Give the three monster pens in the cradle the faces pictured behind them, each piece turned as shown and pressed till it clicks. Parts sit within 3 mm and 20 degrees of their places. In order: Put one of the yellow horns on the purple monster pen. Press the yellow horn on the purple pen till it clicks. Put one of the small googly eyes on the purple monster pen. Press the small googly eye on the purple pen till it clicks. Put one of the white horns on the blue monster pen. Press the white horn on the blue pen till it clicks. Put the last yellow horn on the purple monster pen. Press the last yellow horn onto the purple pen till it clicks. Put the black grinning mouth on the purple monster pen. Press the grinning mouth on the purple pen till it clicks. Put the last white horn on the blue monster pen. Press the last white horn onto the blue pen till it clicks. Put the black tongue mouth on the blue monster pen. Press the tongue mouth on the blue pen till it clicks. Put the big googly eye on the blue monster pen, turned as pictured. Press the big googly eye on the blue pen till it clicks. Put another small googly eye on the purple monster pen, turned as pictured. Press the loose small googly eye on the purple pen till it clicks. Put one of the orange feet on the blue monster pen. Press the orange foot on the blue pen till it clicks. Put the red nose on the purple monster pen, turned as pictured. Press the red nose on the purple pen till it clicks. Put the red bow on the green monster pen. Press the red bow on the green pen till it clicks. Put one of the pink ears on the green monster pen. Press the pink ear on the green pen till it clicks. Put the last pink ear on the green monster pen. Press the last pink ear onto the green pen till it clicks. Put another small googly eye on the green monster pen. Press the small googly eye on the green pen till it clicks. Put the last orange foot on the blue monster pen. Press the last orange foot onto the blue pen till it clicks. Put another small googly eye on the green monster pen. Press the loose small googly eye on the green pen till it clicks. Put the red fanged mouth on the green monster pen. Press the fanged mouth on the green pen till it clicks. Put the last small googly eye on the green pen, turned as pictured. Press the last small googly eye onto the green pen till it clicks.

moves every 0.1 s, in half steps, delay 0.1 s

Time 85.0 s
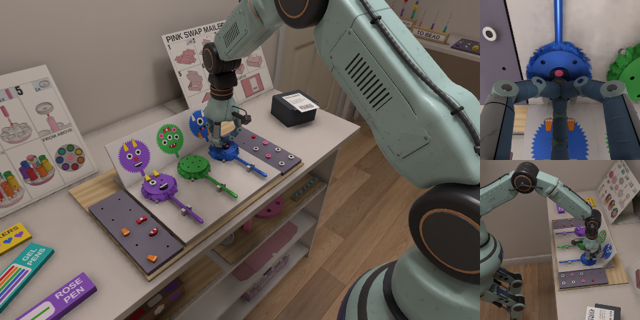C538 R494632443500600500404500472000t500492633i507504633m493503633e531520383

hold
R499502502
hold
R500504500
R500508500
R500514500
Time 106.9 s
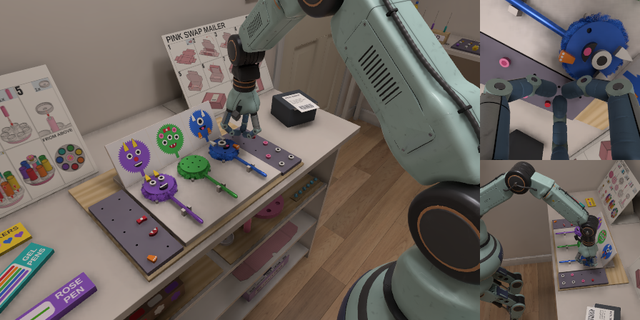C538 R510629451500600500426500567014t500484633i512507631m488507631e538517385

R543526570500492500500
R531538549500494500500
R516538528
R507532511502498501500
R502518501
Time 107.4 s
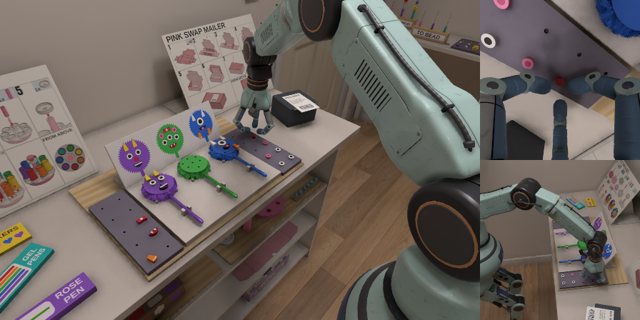C538 R519637465500600500422500563024t500480633i517510632m483510632e543530395

hold
R500500500
hold
R500502500t500506500i496498500m504497500
R500510500
R500518500t500506500i496497500
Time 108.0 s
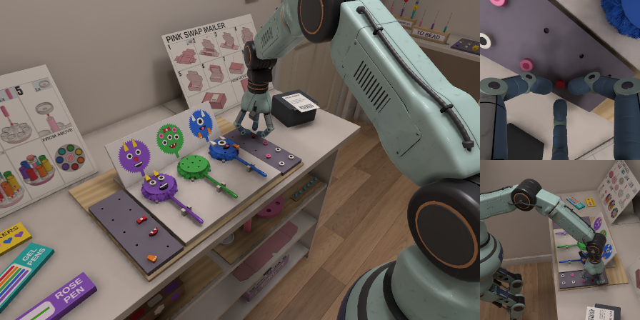C538 R519638465500600500422500563018t500484633i515509633m485509632e543530395

R500518500t500504500i496497500m504498500
R500512500t500504500i496497500m504498500
R500506500t500504500i496498500m504498500
Rt500505500i495498500m504498500
Rt500499500i500501500m504498500
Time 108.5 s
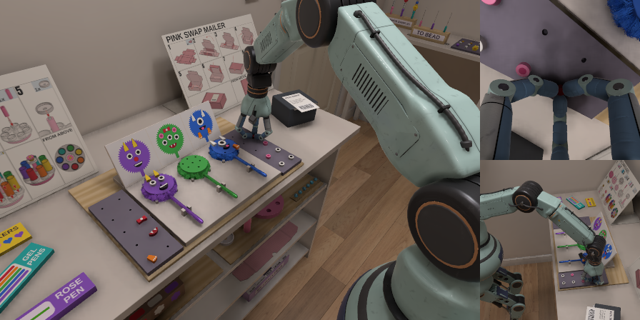C538 R519641465500600500422500563008t500489633i511506633m489506633e543532396

Rt500501498i498498498m502499498
Rt500503497i495497496m504497496
Rt500504497
R500498500
R500490500
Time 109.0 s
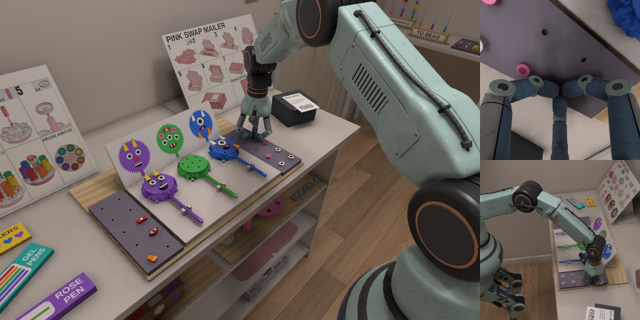C538 R519641465500600500422500563006t500489632i510506632m490505632e543532396

R498476499501498498500t500504498i495497497m505498497
R497454497501494498500i494496496m506497496
R489442488500488500500
R469448465498480499500
R447464442498474499500t500505497
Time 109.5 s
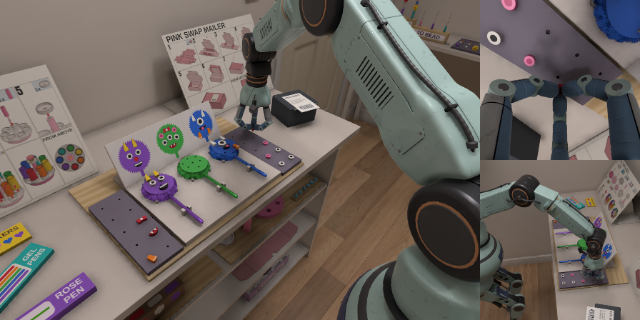C538 R516630462500600500417500556006t500489633i510506633m490505632e542524391

R432482429500470500500
R429494424500468500500i494496495
R429500424498470499500
R429500424497470501500
R428500421499470502500
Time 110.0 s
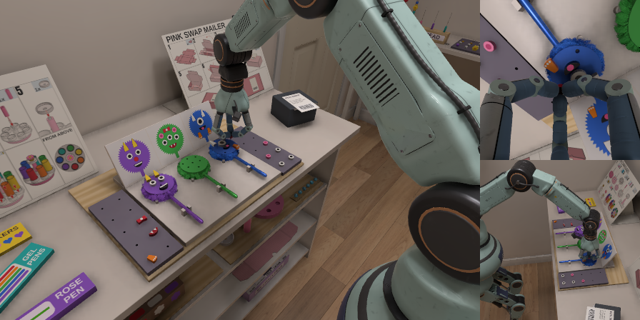C538 R499627444501600500406501533006t500490633i510506632m490506632e535517382

R430500422500468500500i493495495
R429500424500468500500
R429500424498470499500
R429498424497470501500
R428500421499470502500
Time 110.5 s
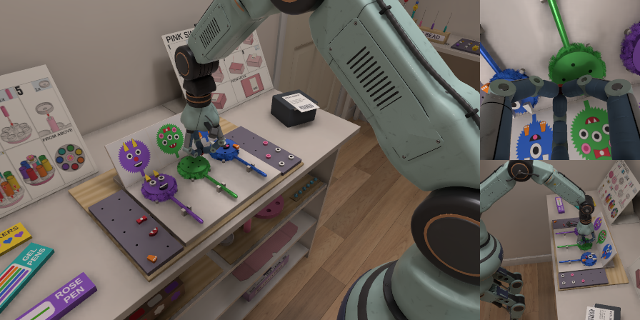C538 R480627423501600500400501504006t500490633i510506633m490506632e526513372

R431500424500470500500
R432500429500470500500
R440502435498474499500
R451502447497478501500
R467506465499484502500
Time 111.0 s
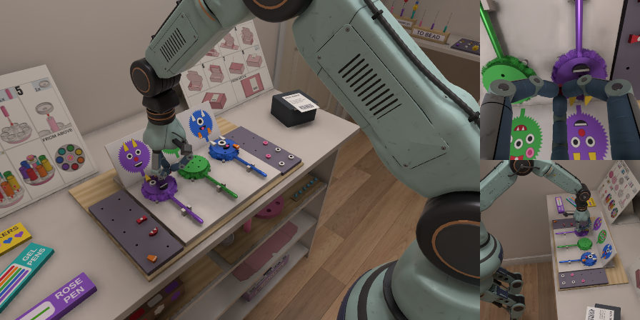C538 R461628402501600500403501476006t500490633i510506633m490506632e516513361

R481510480500492500500
R492508491500496500500
hold
hold
R501506498
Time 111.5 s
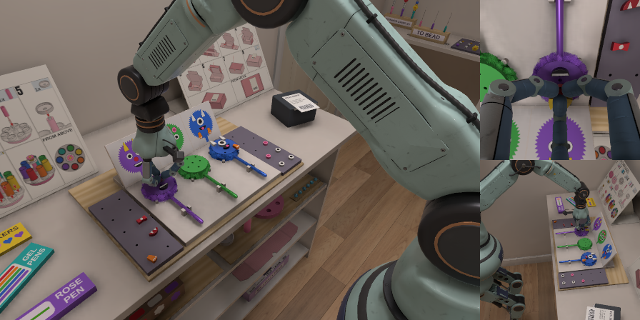C538 R458629400500600500404500472006t500490633i510506633m490506632e515514360

R501514496
R500516500
R497514501
R499510502
R500508500
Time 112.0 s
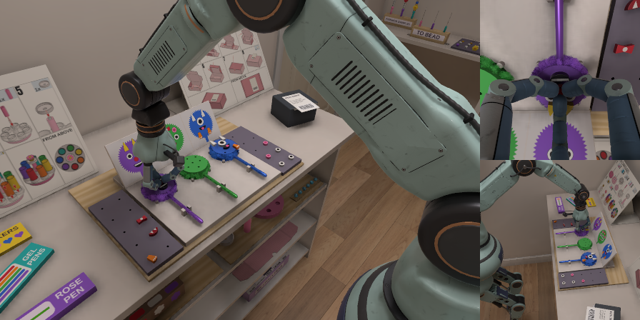C538 R458632399500600500404500472006t500490633i510506633m490506632e514516361

hold
hold
hold
Rt500503498i497497497m503498498
Rt500500501i499500500m501500500
Rt500498500i502501500m498501500
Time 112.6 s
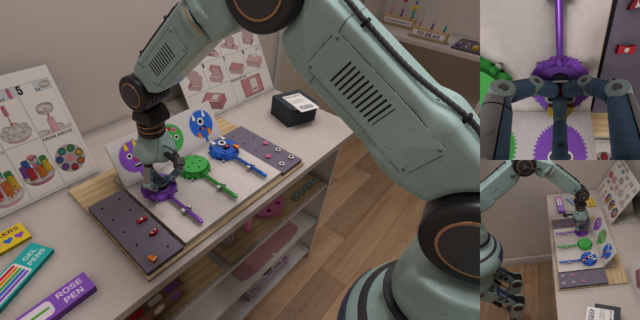C538 R458633399500600500404500472006t500489633i510506633m490505632e514516361

Rt500497500i503502500m497502500
hold
Ri501501500m499500500
Rt500499500
R500496500t500499500
hold
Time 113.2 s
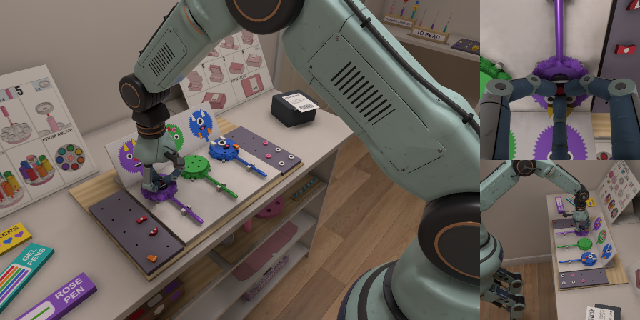C538 R458633399500600500404500472012t500487633i512507633m488507632e514516361

hold
Rm500501500
hold
R500498500
hold
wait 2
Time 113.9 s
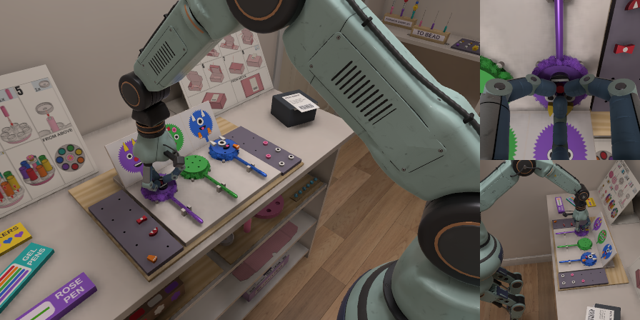C538 R458632399500600500404500472012t500486633i512507633m488507632e514515361

hold
Rt500505500i496497500m504498500
hold
Rt500505500i496497500m504498500
Rt500505500i495497500m504497500
Rt500505500m504497500
Ri496498500m504497500
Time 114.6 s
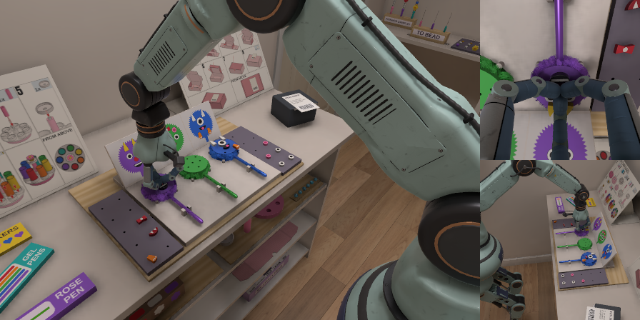C538 R458632399500600500404500472001t500492633i507504633m492505633e514515361

Rt500502499i497498498m502499499
Rt500504497i495497496m504497497
Rt500511492i486492488m513492489
Rt500517486i478487479m520488480
R500502500t500520482i475485472m523486474
R500508500t500519483
R500512500
R500514500i476486474
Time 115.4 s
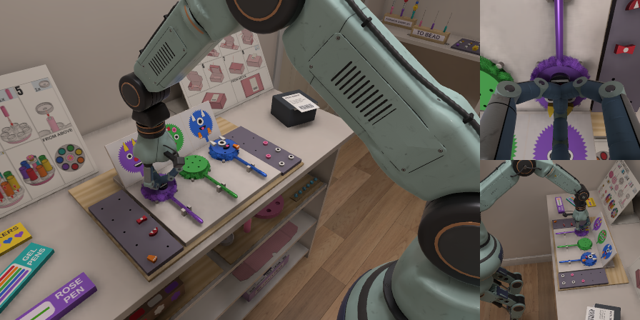C538 R458633399500600500404500472000t500495632i505504633m495504632e514516361

R500520500
R500524500
R500524500
Rm523486476
hold
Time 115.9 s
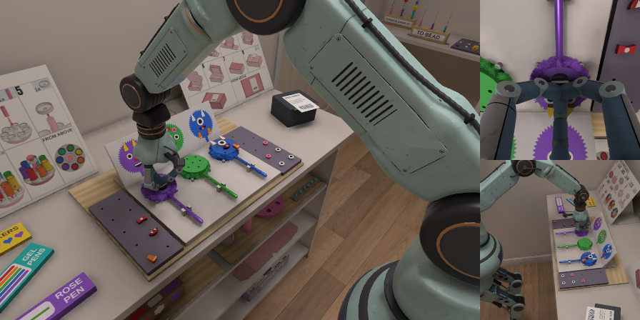C538 R458633399500600501404500472000t500495632i505504632m495504632e513516361

hold
R499498496498504499500t500516487i479488478m520488479
R496474486498512499500t500503494i492495490m508495490
R485468462500524500500t500488500i508504499m492504499
R478478437501534498500t500483502i514508501m486508501
R471494424501538498500i513508502
R471506424500538500500t500492501
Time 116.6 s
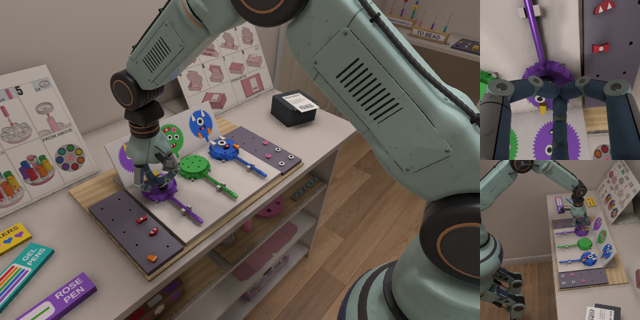C538 R456628392500600500401500488010t500486632i511506631m490506630e514512357

R477524432500536500500m496502501
R482538444500534500500
R487542467500528500500
R495534488500518500500
R499520497
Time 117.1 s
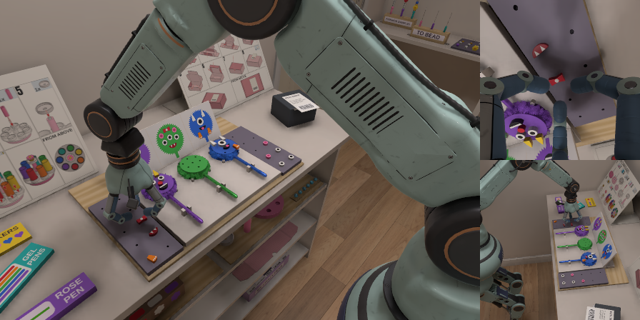C538 R450635376500600500402500520029t500478633i519511633m481511633e508514350

R501506498499502502500
hold
hold
R500512500500502500500t500505500i496497500m504497500
R500524500
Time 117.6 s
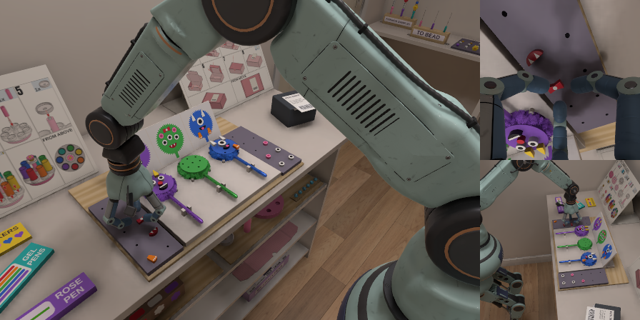C538 R449638375500600500403500524029t500478633i519511633m481511633e507516351

R500522500t500505500i496498500m505497500
R502514501t500504500i495498500m505498500
R502508501t500503500i495498500m505498500
Rt500503500i495497500m505498500
Rt500504500i495497500m500500499
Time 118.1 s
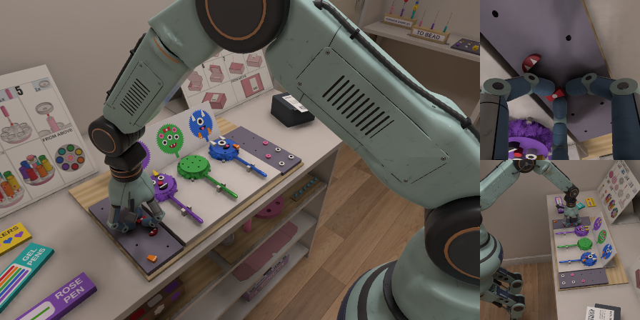C538 R450642375500600500403500525015t500484633i513508633m487508633e506518351

Rt500502500i495497500m499500499
Rt500499500i495497500
Rt500501499i499499499m502498499
Rt500503498i497498497m505496497
R500500500t500505497i496497495m506496496
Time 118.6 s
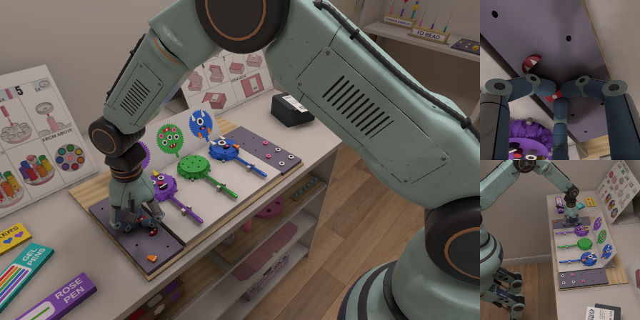C538 R450642375500600500403500525010t500486633i508505633m487508633e506518351

hold
Ri496498497
hold
R500502500m506495496
hold
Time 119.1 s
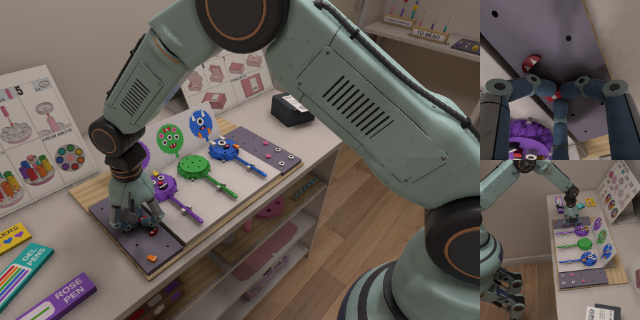C538 R450642375500600500403500525009t500486632i508504632m487508632e506518351

hold
R500490500m507495496
R500474500t500505497
R501454503
R505442512m506494495
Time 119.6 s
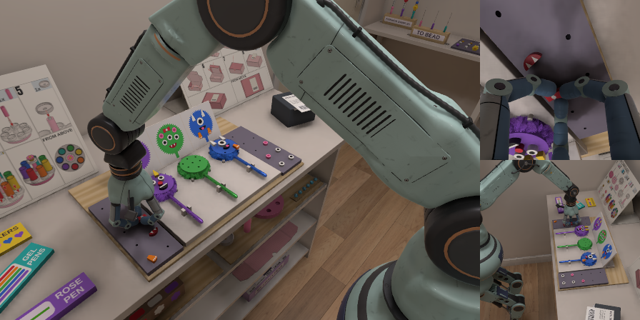C538 R450638375500600500403500525008t500486633i507504631m488509633e508515350

R515446540
R527458567t500506496m505493495
R536476587
R538492593
R539500596500502500500m506492495
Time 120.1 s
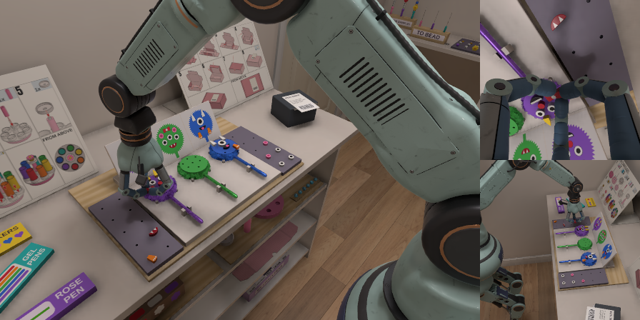C538 R455627388500600500403500525008t500486633i507504631m489509632e514511355

R539502596i497498499
R540502594
R539502592
R532502579
R527506563
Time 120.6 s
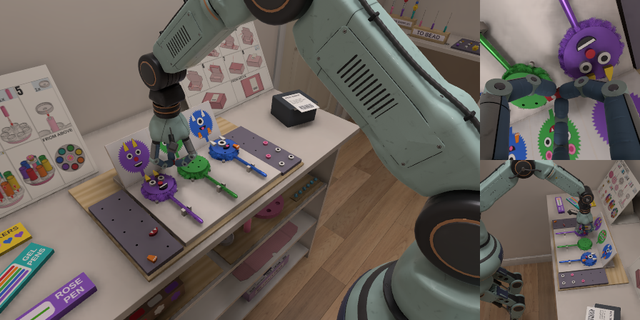C538 R466627414499600500403500525008t500486633i507504632m489509633e519515367

R518510543
R509514524t500507495m506491494
R503510509
hold
hold
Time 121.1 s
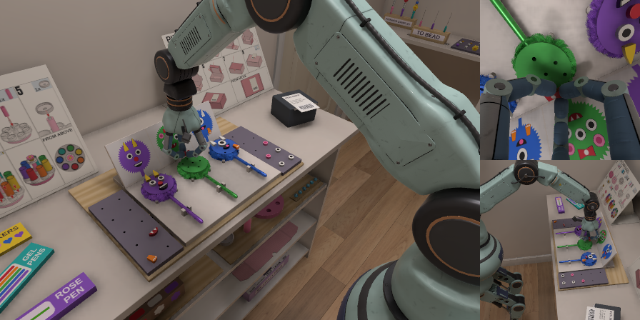C538 R470630424500600500403500525008t500486633i507504632m488509633e520519373

hold
R499502496508500494500
R500506494516500488500i498499499
R500506494521500486500
R498506499521500488500
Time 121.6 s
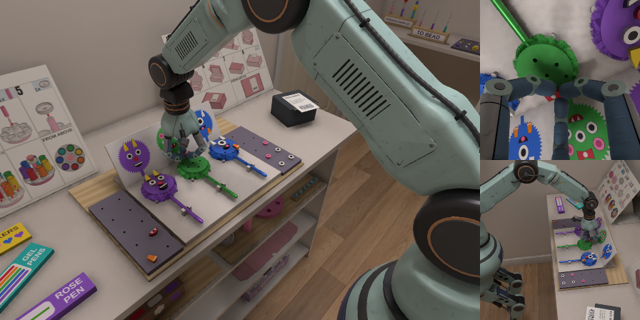C538 R470631424505600508403503525008t500486633i507504632m488509633e519519371

R496510505513500492500m505490493
R498516506
R499516504
R499510502t500505496i500500499m504493496
R500504500
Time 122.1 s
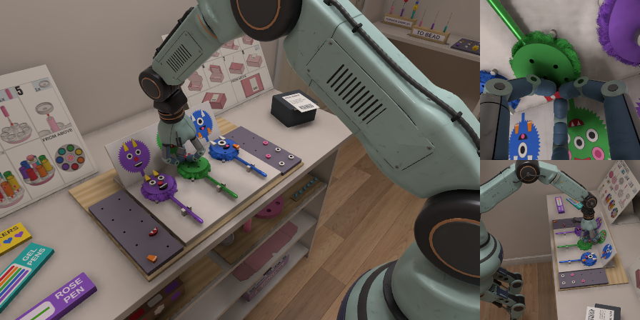C538 R470634425510598515404506526008t500486633i507504632m488508632e516521369

hold
Rt500506496
hold
Rt500505497m503495497
Rt500502499m501498499
Rt500499500i501501500m499500500
Rt500496500i503502500m497502500
Ri503502500m497502500
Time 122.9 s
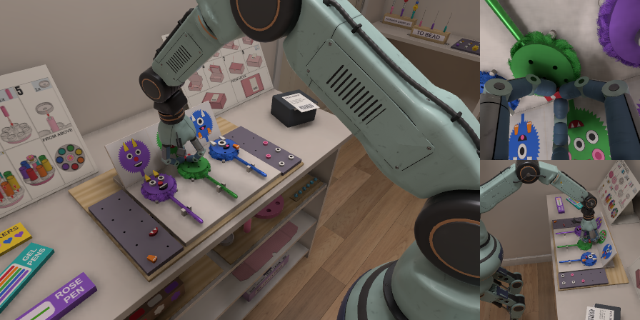C538 R470634425510598516404506526010t500485633i507505631m487508632e516521369

hold
Ri505503501m500499500
hold
Rt500501500i504502501
R501494498
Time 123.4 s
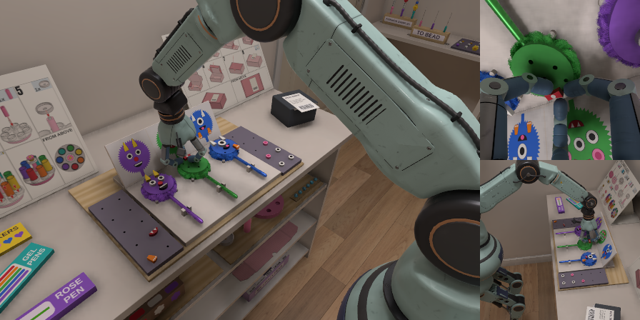C538 R470634425510598516404506526017t500482633i513508632m485509632e516521369

R499488497499500502500
R500486500492500506500
R503488503482500509500
R503494505479500512500
R501500504479500512500
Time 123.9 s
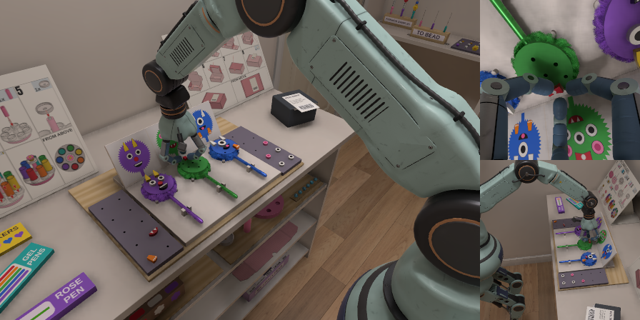C538 R470631425505600508403503526018t500483633i514508632m486509632e519520371

R501500503487500508500
hold
hold
hold
R502500501t500505500i496498500m504498500
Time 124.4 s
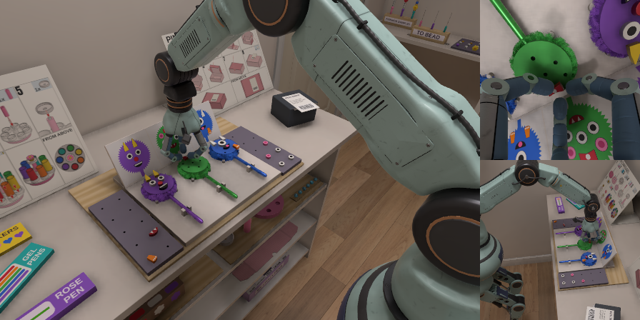C538 R470631425500600500403500525018t500483633i514508632m486509632e520520373

R503500503
R505500506t500505500i496497500m504497500
R505502506t500505500i496497500m504497500
R505502504t500504500i496497500m504497500
R503500503t500505500i495498500m504498500
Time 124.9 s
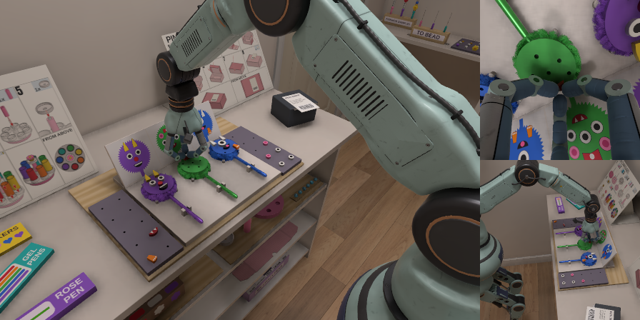C538 R471631426500600500403500525005t500490633i510505633m490505633e520520374

Rt500505500i495498500m504498500
R502500501t500502500i498499500m502499500
R500506500t500503498i496497497m504498497
R500510500t500503497i495497496m505497497
R500510500
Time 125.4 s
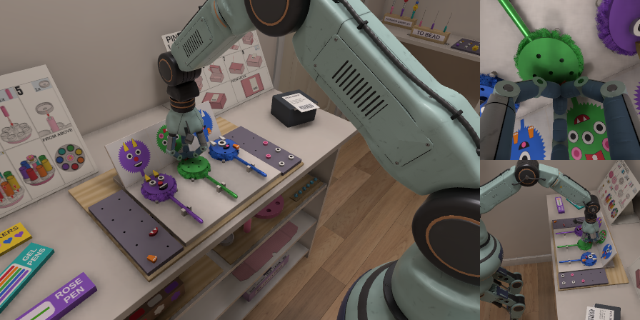C538 R471632426500600500403500525000t500493633i507504633m493504633e520521374

R500512500t500506496i492495494m508495495
R500516500t500513490i483490485m516490486
R500518500t500519484i476486475m523487476
R500522500t500519484i476486474m523487475
R502524501i476486476m523487476
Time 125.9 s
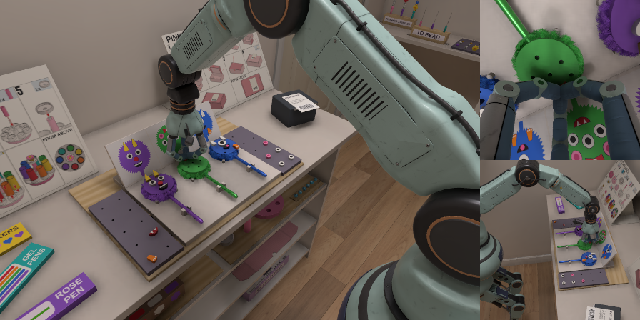C538 R471633426500600500403500525000t500494631i506503631m495503631e520521374

R503524499
hold
hold
R502500501t500515488i479488480m520488480
R510478501t500504495i492495491m508495491
R541470511500498500500t500489500i507504499m492504499
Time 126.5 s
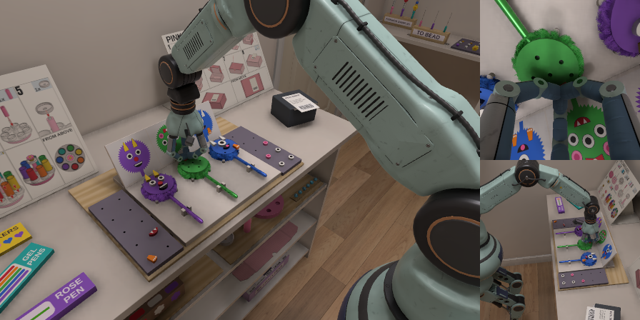C538 R472633426500600500403500525000t500494632i506503632m495503631e520521374

R572476518500496500500t500484502i513508501m486508501
R592490522500496500500
R597498524500496500500t500492501
R597500524500494500500i504502501
R597498524
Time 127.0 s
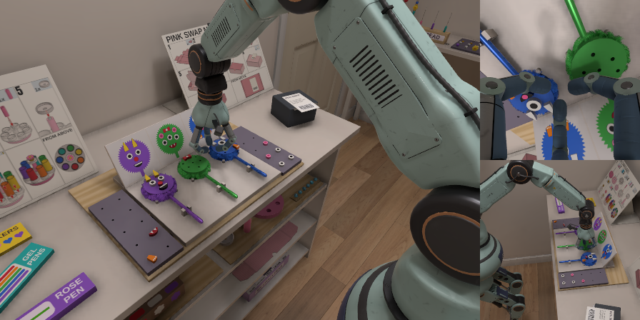C538 R493628431500600500402499522026t500478633i518510632m482510632e532511376

R597500524498496499500
R597500524499496497500
R595506523501496498500
R590512522500494500500
R572526516
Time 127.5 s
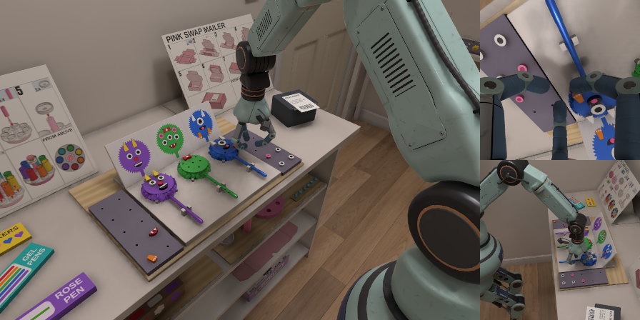C538 R516629437500600500402500518028t500478632i519511633m481511632e542508379

R553538512501498498500
R527538506501498498500
R510530503
R502516501
R500506500
